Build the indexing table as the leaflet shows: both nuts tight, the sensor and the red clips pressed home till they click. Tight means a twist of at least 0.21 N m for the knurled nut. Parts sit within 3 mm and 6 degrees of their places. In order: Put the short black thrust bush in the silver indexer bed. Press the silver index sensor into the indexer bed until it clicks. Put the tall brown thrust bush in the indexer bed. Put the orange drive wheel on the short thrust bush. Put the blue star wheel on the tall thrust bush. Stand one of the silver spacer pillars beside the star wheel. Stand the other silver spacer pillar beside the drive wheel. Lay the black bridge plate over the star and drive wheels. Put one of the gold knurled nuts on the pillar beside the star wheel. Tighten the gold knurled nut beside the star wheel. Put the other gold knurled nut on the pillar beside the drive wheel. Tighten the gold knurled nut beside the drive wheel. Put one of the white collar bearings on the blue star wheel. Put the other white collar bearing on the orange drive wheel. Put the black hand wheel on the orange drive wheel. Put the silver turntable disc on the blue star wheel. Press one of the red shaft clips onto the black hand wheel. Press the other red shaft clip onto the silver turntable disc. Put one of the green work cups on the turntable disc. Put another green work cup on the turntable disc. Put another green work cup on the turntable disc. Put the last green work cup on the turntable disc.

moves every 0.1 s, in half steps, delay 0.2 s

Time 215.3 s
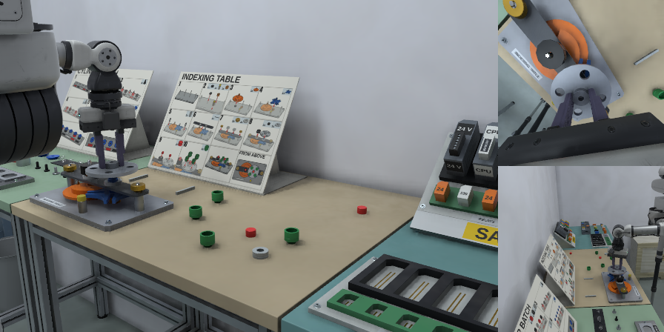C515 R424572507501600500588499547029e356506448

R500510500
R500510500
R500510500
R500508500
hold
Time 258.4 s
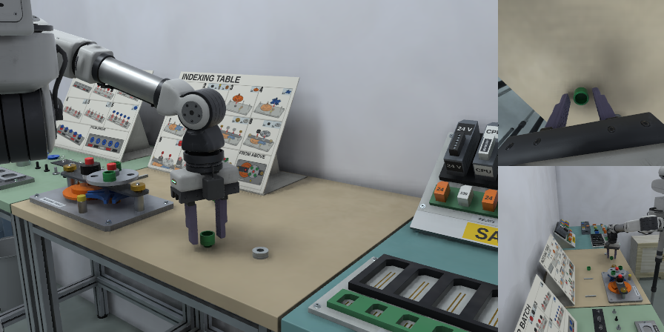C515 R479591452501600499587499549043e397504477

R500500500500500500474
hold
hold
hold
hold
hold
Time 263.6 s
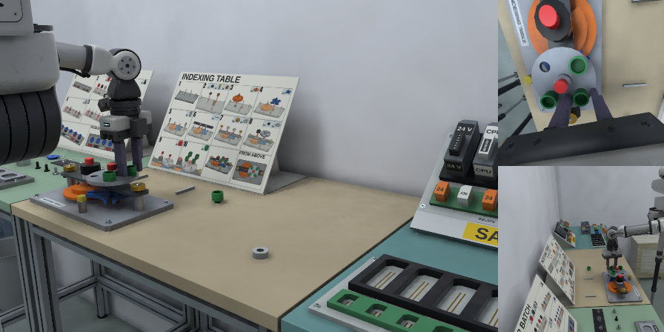C515 R433575508501600501551499586036e362500454

R545464487
R577480478499500498507
R597504474
R606522481
R609530495
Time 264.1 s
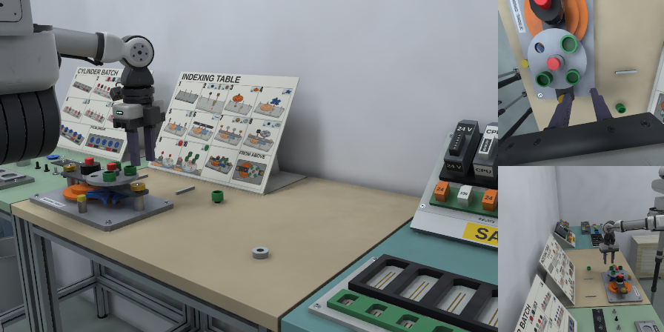C515 R444569505501600501551499586036e366497456

R608532514
R603532530500500500500
R592534538
R576538538
R555540529
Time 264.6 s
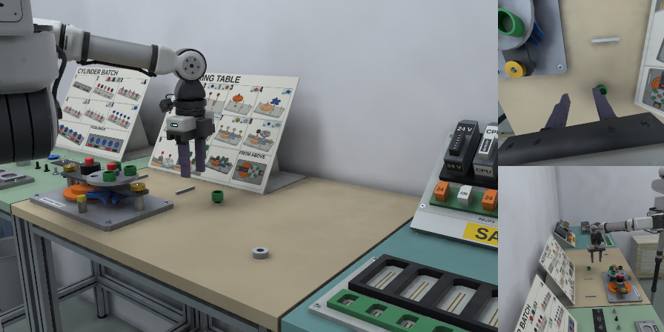C515 R471577507501600500551500586043e386500471

R530534518
R511524508
R501512502
hold
hold
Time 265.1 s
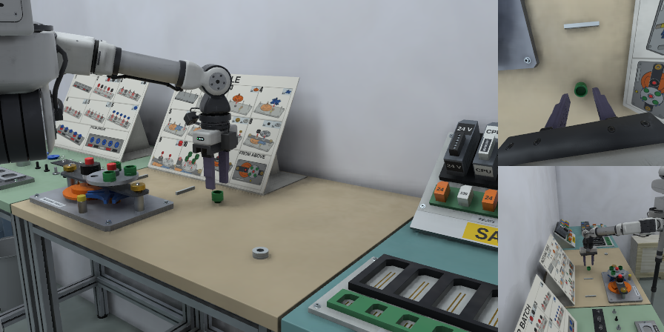C515 R481585512501600500551500586043e398507478

R500508500
R500518500
R500528500
R500530500
R500524500
R500516500
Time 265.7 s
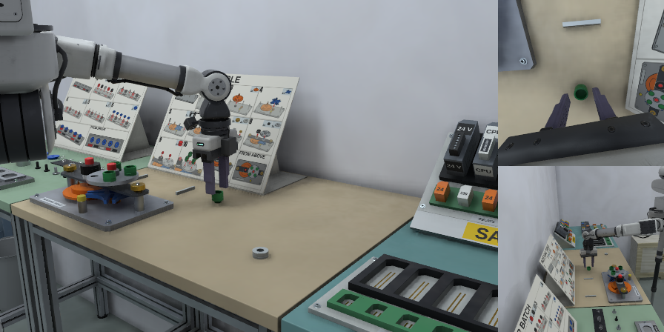C515 R480588512501600500551499586043e398508479

R500508500
hold
hold
R500500500500500500474
hold
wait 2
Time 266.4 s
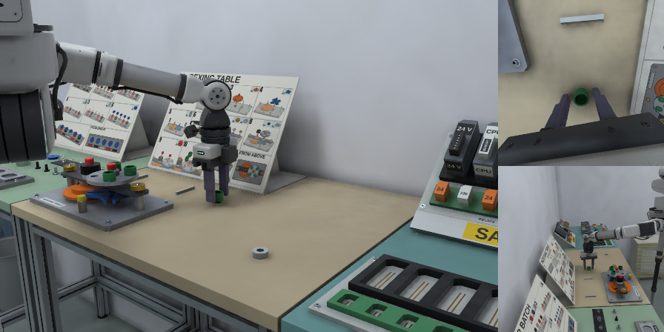C515 R480592512501600500551499586043e399510479

hold
hold
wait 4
R496482497
R485464494
R460448485
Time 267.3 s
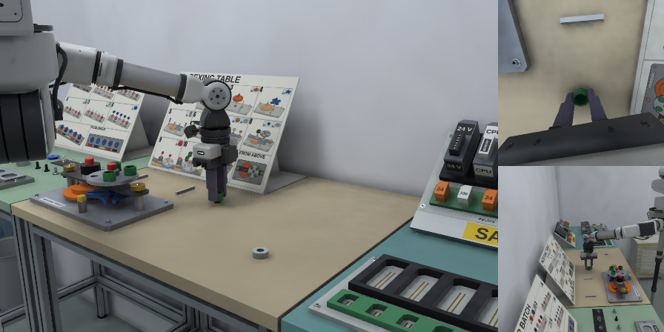C515 R480592512501600500551499586025e399510479

R434442475
R414442465
R405448463
R399452466
R396452473
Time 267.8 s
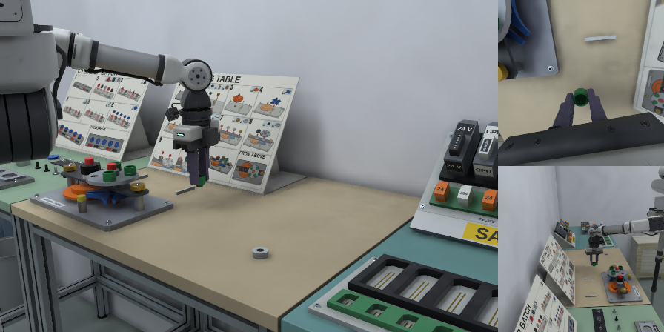C515 R469580507501600501551499586025e386502472

R395452483e419492432
R393452493e420512434
R392454502e433510436
R392458511498500501500
R393472518
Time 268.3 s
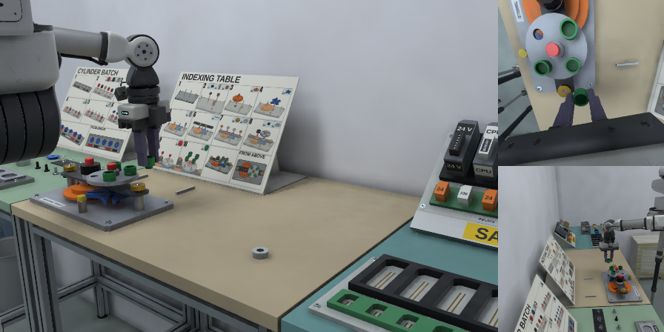C515 R442567502501600501551498586025e365498455

R397492520
R422528516
R450552509
R478554505
R492538502
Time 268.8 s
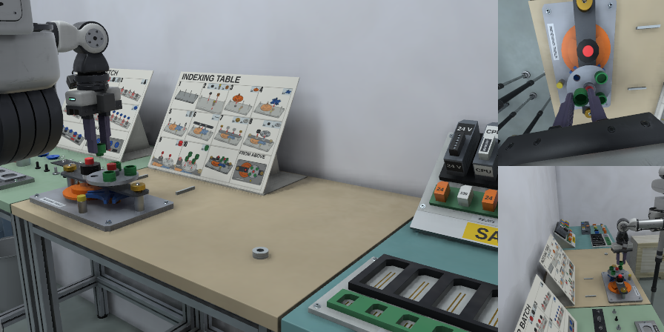C515 R417563506501600500551499586025e353500441

R499520498
hold
hold
hold
R501500502
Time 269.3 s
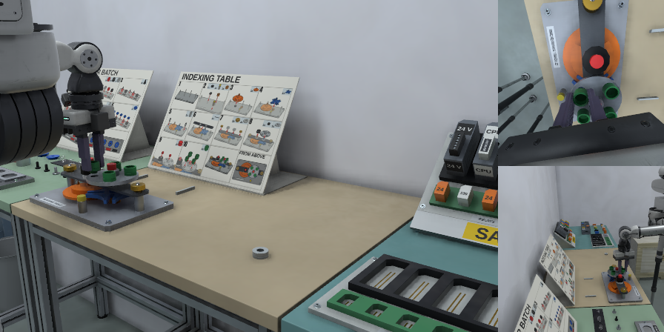C515 R414572506501600500551499586025e351504441

R501504502
R501510502
R500512500
R500512500
hold
R500506500
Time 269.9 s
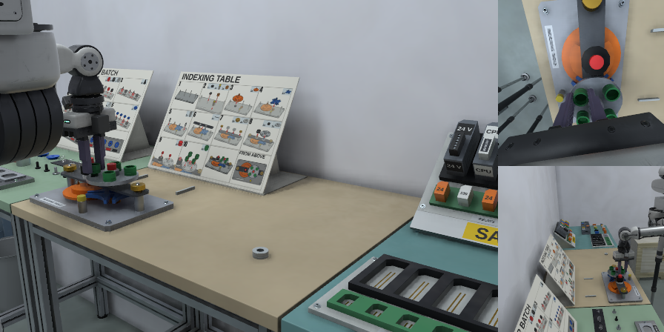C515 R414573506501600500551499586025e351505441

R500506500
R500508500
hold
hold
hold
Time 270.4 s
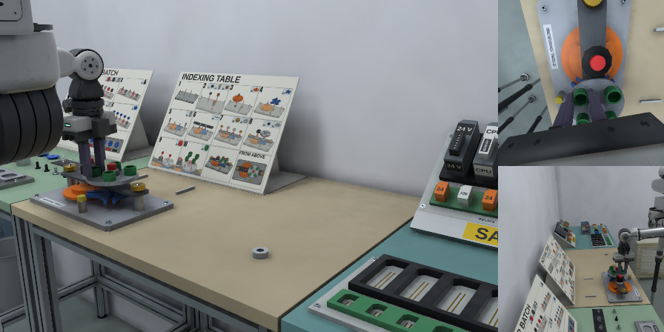C515 R414575506501600500551499586025e351506442

R500500500500500500510
hold
hold
hold
hold
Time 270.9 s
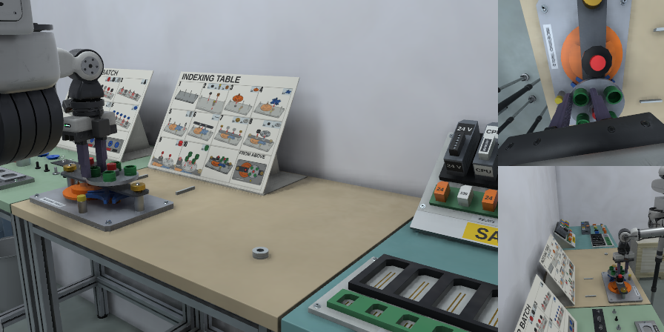C515 R414575506501600500551499586035e351506442

R500490500
R500476500
R500452500
R499434498
R500422500
R500420500
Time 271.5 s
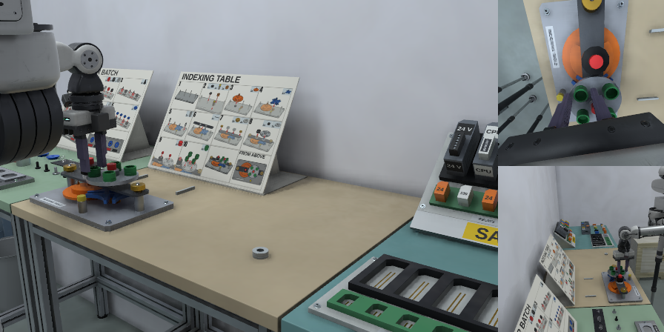C515 R414571506501600500551499586035e351503441

R500428500
R500440500500500500524
R500456500
R502470499
R502484499
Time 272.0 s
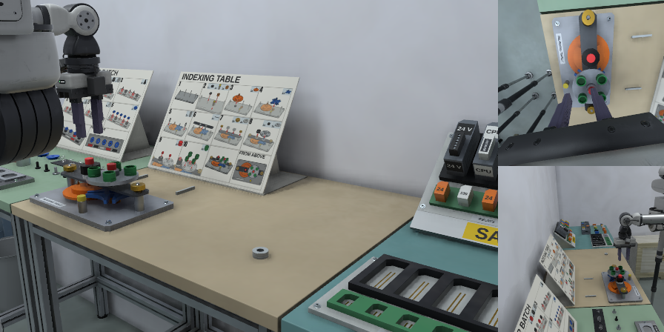C515 R414552506501600501551499586035e353495439

hold
hold
hold
hold
hold
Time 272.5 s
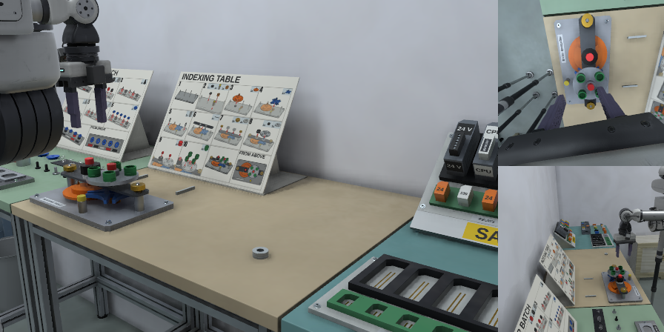C515 R414548506501600501551499586059e354493438

hold
hold
hold
hold
hold
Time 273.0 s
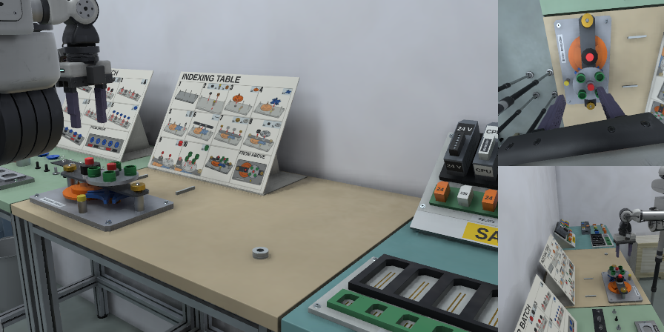C515 R414548506501600501551499586059e354493439

done
